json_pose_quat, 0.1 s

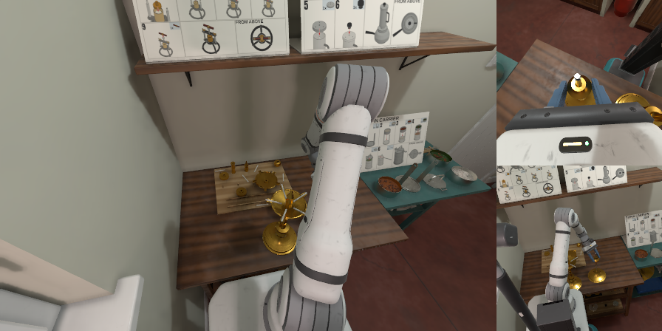R 385 -283 207, -56 -34 -76, -53 85 1, 47. Base. Camera 4 134 823, 69 -14 -71, -19 -98 0
{"arm": {"position": [0.385, -0.283, 0.207], "rotation": [0.334, 0.262, -0.901, 0.090], "gripper": 0.047}, "base": [0.000, 0.000, 0.000]}

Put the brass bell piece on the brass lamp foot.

{"arm": {"position": [0.385, -0.283, 0.153], "rotation": [0.333, 0.262, -0.901, 0.091], "gripper": 0.033}}
